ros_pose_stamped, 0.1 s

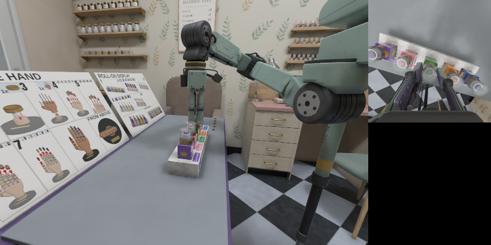R 581 -17 127, 0 1 -100, 33 -95 -1, 32. Base. Camera 497 505 263, 21 -94 -28, -97 -22 1
pose: {position: {x: 0.5811, y: -0.0174, z: 0.1269}, orientation: {x: -0.986, y: -0.166, z: 0.001, w: 0.003}}
gripper: {position: 0.0318}
base: {forward: 0.0000, left: 0.0000, turn_left: 0.000}

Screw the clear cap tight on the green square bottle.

pose: {position: {x: 0.5810, y: -0.0175, z: 0.1269}, orientation: {x: -0.999, y: 0.052, z: 0.000, w: 0.003}}
gripper: {position: 0.0018}
